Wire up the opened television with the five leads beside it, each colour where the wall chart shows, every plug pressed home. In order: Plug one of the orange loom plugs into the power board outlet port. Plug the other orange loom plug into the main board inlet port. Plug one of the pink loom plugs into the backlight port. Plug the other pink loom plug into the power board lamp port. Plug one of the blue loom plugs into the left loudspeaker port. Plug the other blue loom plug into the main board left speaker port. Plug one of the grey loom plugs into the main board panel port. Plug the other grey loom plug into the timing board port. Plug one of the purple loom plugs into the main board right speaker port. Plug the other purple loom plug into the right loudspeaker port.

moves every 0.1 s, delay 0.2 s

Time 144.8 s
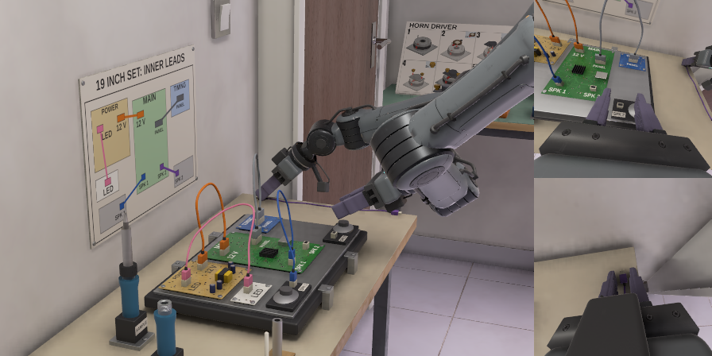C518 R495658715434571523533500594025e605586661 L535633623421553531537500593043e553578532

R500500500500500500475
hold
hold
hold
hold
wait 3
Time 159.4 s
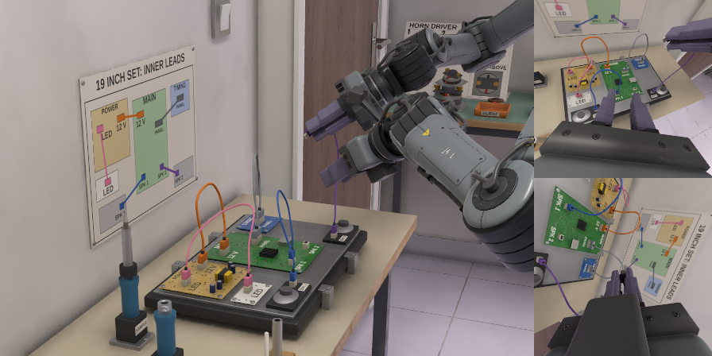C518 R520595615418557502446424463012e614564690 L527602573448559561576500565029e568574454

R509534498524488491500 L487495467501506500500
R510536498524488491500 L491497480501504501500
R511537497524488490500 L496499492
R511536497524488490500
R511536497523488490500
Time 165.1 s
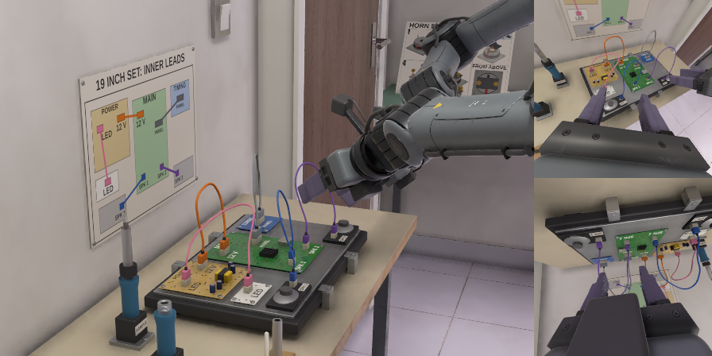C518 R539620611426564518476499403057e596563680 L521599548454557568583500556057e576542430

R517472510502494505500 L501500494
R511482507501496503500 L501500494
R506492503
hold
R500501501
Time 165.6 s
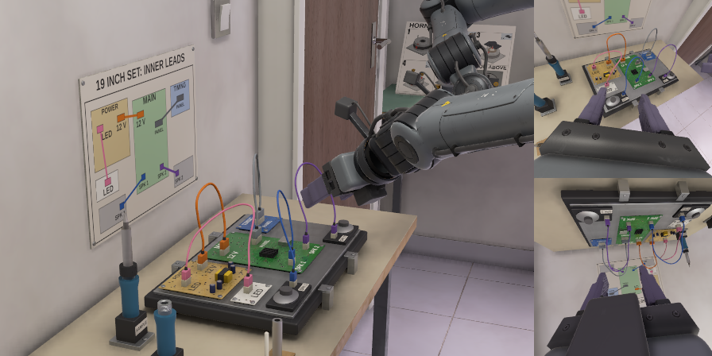C518 R549605616418557509489499401057e596545689 L522600544454558568583500556057e578536428

hold
R500500500
hold
hold
hold
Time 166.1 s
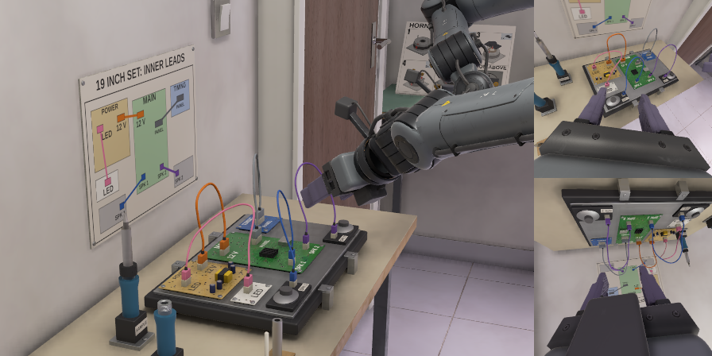C518 R549605616419557509488500401057e596545690 L522600544454558568583500556057e578536428

hold
hold
hold
hold
hold
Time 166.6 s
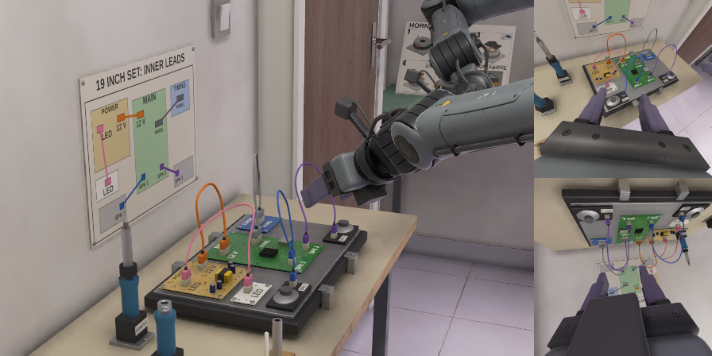C518 R549605616419557509488500401057e597545690 L522600544454557568583500556057e578536428

done
